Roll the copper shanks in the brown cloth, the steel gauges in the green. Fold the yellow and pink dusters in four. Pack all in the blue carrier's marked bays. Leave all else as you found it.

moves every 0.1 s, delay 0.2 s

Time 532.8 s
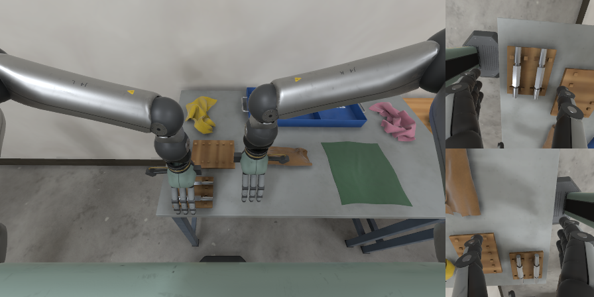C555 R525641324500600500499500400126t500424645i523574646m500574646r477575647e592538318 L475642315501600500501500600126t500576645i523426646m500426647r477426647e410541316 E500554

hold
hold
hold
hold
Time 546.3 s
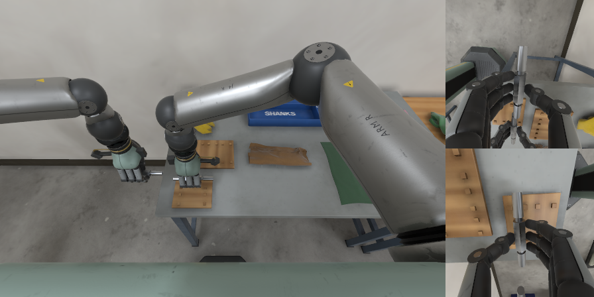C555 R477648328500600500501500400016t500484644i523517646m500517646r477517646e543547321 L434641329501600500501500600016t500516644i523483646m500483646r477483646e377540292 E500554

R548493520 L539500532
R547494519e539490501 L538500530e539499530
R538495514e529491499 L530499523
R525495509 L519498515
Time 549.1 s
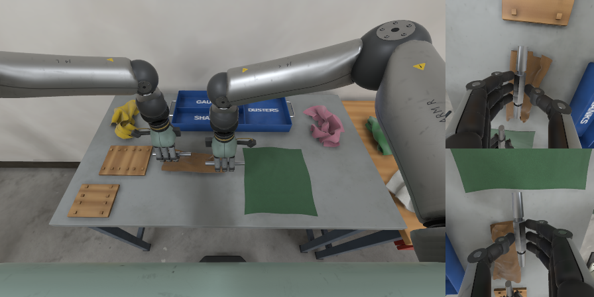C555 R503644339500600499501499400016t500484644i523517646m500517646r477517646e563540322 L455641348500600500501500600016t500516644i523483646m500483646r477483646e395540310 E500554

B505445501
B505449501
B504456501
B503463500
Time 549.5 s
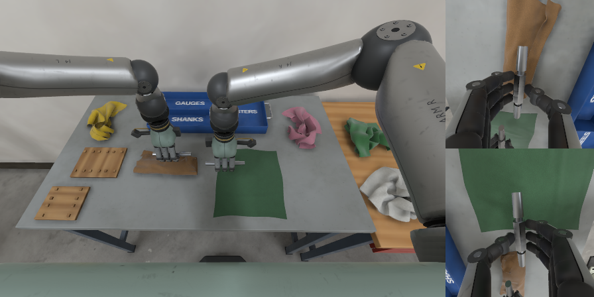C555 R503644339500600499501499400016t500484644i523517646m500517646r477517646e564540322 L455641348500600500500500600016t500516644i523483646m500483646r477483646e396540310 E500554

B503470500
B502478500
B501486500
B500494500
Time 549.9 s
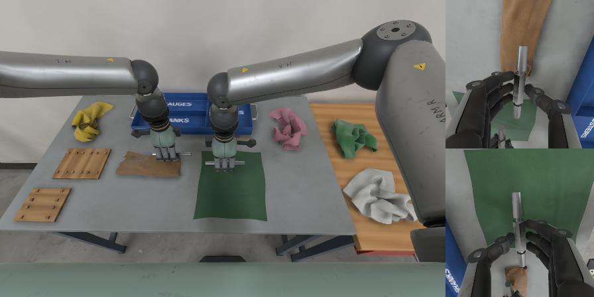C555 R503644339500600499501499400016t500484644i523517646m500517646r477517646e565540322 L455641348500600500500500600016t500516644i523483646m500483646r477483646e397539310 E500554

hold
hold
hold
Lt500484493m500509497r500512495
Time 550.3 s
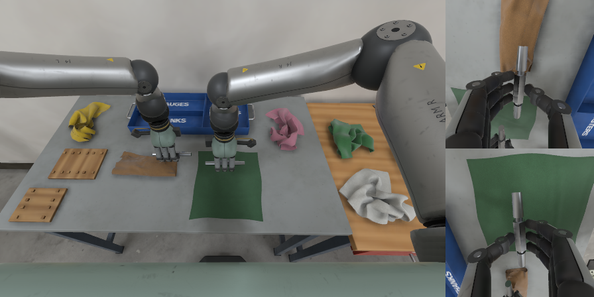C555 R503644339500600499501499400016t500484644i523517646m500517646r477517646e567540322 L455641348500600500501500600016t500516644i523483646m500483646r477483646e399539311 E500554

hold
hold
hold
hold
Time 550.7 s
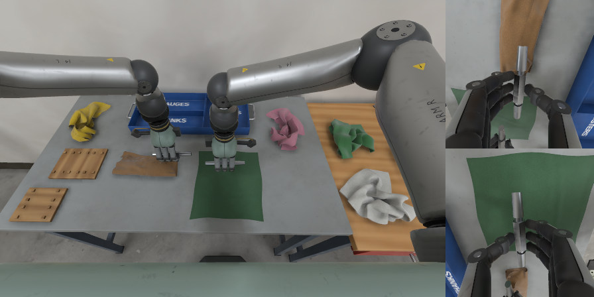C555 R503644339500600499501499400016t500484644i523517646m500517646r477517646e567540322 L455641348500600500501500600016t500516644i523483646m500483646r477483646e399540310 E500554

R504512498500501500500
R507526498500502500500
R509531497501502501500
R508527497501502501500
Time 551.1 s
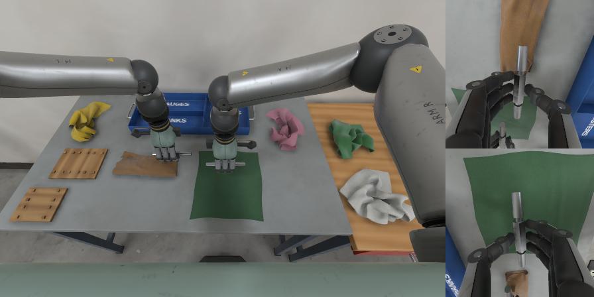C555 R505648339501600499500499400016t500484644i523517646m500517646r477517646e567541322 L455641348501600500501500600016t500516644i523483646m500483646r477483646e399540311 E500554

R506517497
R503505498500501500500
R501498499
hold
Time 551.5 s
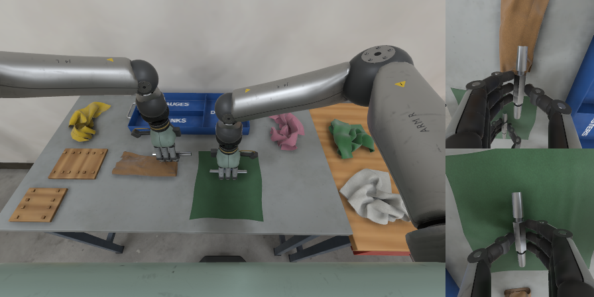C555 R507658338500600500497500400016t500484644i523517646m500517646r477517646e568549322 L455641348500600500501500600016t500516644i523483646m500483646r477483646e399540310 E500554

hold
R501499500
R501500500
R500501499
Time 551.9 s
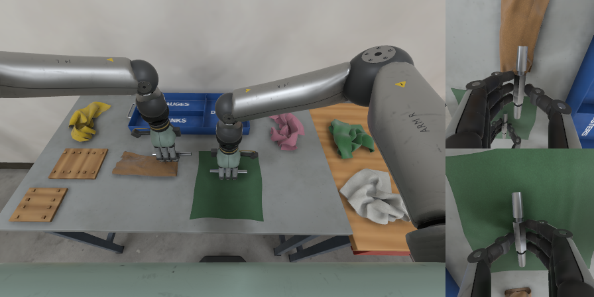C555 R507658339500600500497500400016t500484644i523517646m500517646r477517646e569549323 L455641348500600500501500600016t500516644i523483646m500483646r477483646e399540311 E500554

R500501498
R501501498
R501501499
R501501499
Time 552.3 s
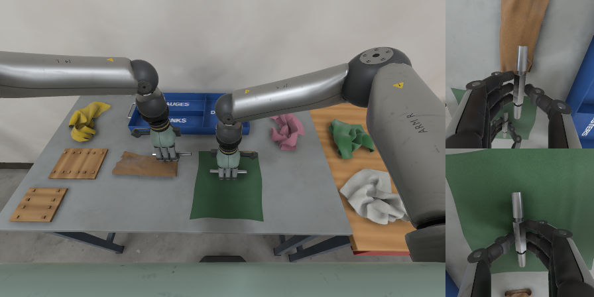C555 R507659339500600500497500400016t500484644i523517646m500517646r477517646e568550323 L455641348500600500501500600016t500516644i523483646m500483646r477483646e399540311 E500554

R501501498
R501501498
R500501499
R500501499
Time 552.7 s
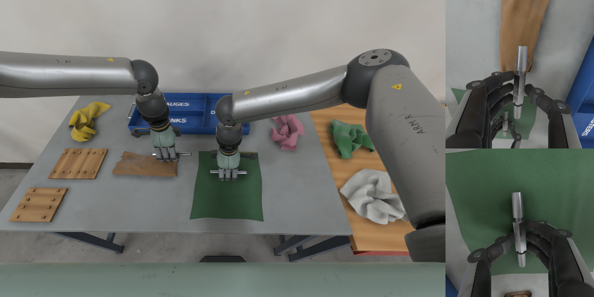C555 R507660339500600500497500400016t500484644i523517646m500517646r477517646e568550323 L455641348500600500501500600016t500516644i523483646m500483646r477483646e399540311 E500554

R501501499501500501500
hold
hold
hold
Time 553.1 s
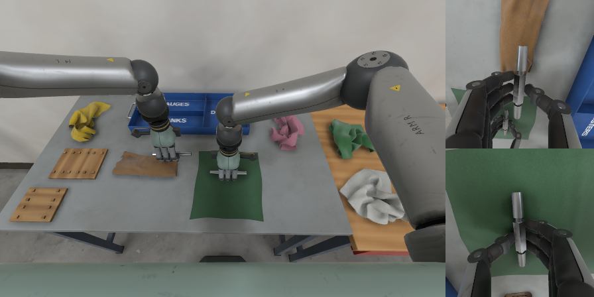C555 R507661339499600500497500400016t500484644i523517646m500517646r477517646e568551323 L455641348501600500501500600016t500516644i523483646m500483646r477483646e399540311 E500554

hold
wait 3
R501500499500500499500t500515494i500491497m500492497r500491497
Rt500508497i500495498m500495498r500495498
Rt500498500i500501500m500501500r500501500
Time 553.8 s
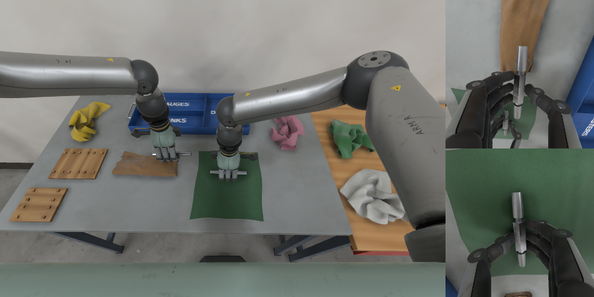C555 R507661339500600501497501400016t500484644i523517646m500517646r477517646e569551323 L455641348500600500501500600016t500516644i523483646m500483646r477483646e399540311 E500554

Rt500495501i500503500m500503500r500503500
Rt500494501i500504500m500504500r500505500
R501499498t500493501i500505500m500505500r500506500
Ri500503500r500504500
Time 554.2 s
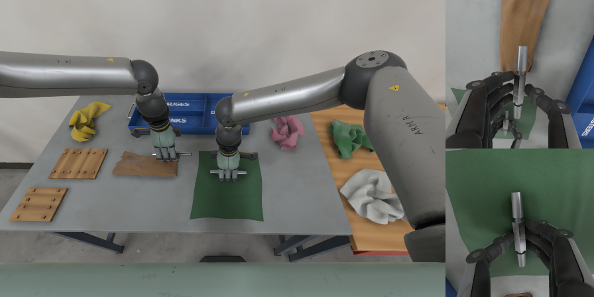C555 R507661339500600500497500400021t500480644i523519646m500519646r477519646e568551323 L455641348500600500501500600016t500516644i523483646m500483646r477483646e399540311 E500554

Rm500502500
R500490499t500497500i500503500m500503500r500503500
R500474499r500502500
R501472499
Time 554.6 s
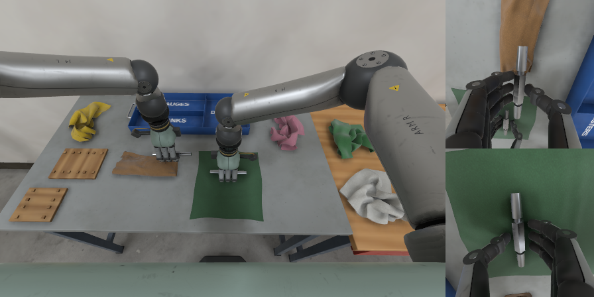C555 R507661339500600500497500400030t500475645i523523646m500523646r477523646e568551323 L455641348500600500501500600016t500516644i523483646m500483646r477483646e399540311 E500554

R501484499
R501496499499500500500
hold
hold
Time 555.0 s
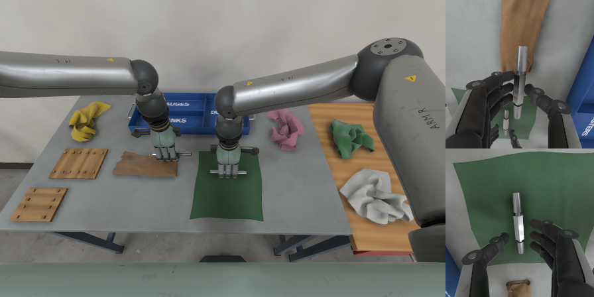C555 R507652339500600500497500400034t500473645i523525646m500525646r477525646e570546323 L455641348500600500501500600016t500516644i523483646m500483646r477483646e399540311 E500554

R502499499t500497500i500502500m500503500r500503500 L502498499
R504497499t500498500m500502500r500502500 L504498499
R506495501500499500500t500495500i500505500m500505500r500505500 L506499499
R508494502t500498500i500502500m500501500r500502500 L509499499
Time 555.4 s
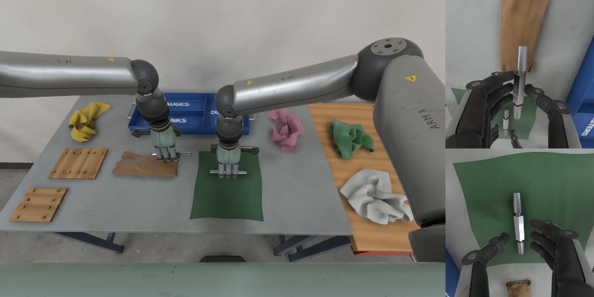C555 R507652339500600500497500400036t500472645i523526646m500526646r477526646e570546322 L456641348501600500500500600016t500516644i523483646m500483646r477483646e400540311 E500554

R510494502t500496500i500504500m500504500r500504500 L511499500
R512493503t500498500i500501500m500501500r500502500e507491498 L513499500
R513492503500499500500t500495500i500505500m500505500r500505500e509490498 L514499499
R514490503t500498500i500501500m500501500r500501500e512494498 L515499499
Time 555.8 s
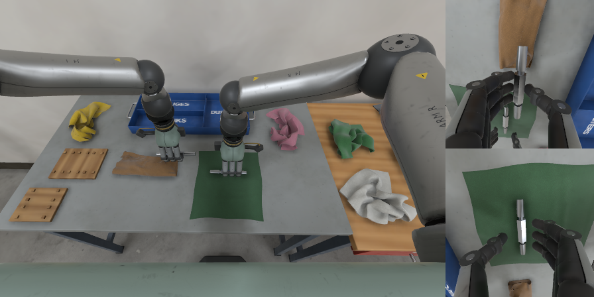C555 R511650340500600500498500400043t500469645i523530647m500530646r477530646e572544322 L459642348500600500501500600016t500516644i523483646m500483646r477483646e402540312 E500554

R516491504500499500500t500496500i500504500m500504500r500504500e512496498 L516499500
R517493505t500498500i500502500m500502500r500501500e514494497 L518500500
R516493505t500495500i500505500m500505500r500505500e511496497 L518500500
R515493504500499500500t500498500i500501500m500501500r500501500e511498497 L518500500
